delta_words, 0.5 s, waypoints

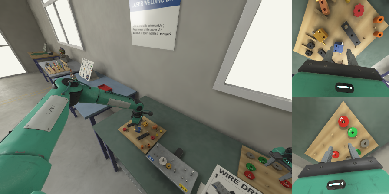R 641 597 234, -1 100 0, -19 0 98, 52. L -57 626 541, 0 100 0, -29 0 -96, 44. Base. Camera 689, 0 55 84, 100 0 0

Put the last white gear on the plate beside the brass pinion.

R right 120 down 4 near 14 ccw 4 tipright 1 L right 0 B500500500
